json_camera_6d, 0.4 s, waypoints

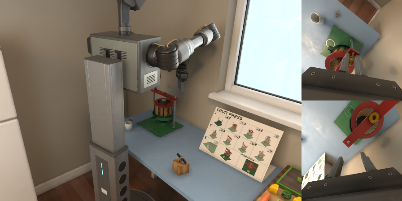R 211 -88 1663, -2 92 40, -19 -39 90, 54. L 29 -101 1831, -1 92 39, 49 -34 81, 17. Base. Camera 1667, 1 -92 -40
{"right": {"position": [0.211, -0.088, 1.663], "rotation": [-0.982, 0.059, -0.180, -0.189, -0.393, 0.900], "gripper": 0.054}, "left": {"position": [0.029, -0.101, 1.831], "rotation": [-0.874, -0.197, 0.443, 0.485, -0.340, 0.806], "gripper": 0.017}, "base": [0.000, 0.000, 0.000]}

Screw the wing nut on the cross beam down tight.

{"right": {"position": [0.211, -0.088, 1.664], "rotation": [-0.982, 0.060, -0.178, -0.187, -0.394, 0.900], "gripper": 0.054}, "left": {"position": [0.029, -0.101, 1.831], "rotation": [-0.312, -0.376, 0.872, 0.950, -0.113, 0.291], "gripper": 0.000}, "base": [0.000, 0.000, 0.000]}
